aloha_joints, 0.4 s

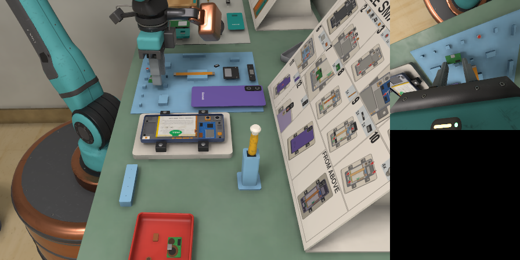R joints 14 -33 132 0 81 -28, 317 -62 897, 0 0 -100, -25 97 0, 33. Camera 679 -702 1364, -30 69 -66, 93 37 -3
[0.236, -0.575, 2.307, 0.000, 1.409, -0.488, 0.30]

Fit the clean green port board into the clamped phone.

[0.398, -0.540, 2.255, 0.027, 1.355, -0.687, 0.27]
